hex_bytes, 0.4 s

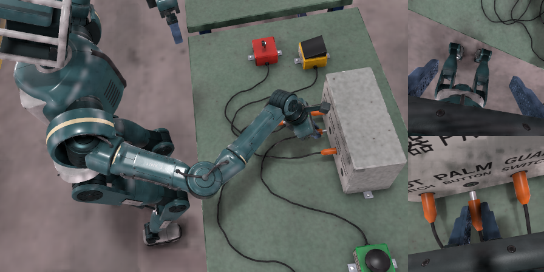R 176 1069 596, 48 87 3, 9 -2 -100, 16. L -196 719 756, 0 100 0, 26 0 -97, 110. Base. Camera 1945, -14 86 49, 99 16 0

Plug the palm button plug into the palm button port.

8AC80485C8027F67FFFF5800800800800800800000800800800
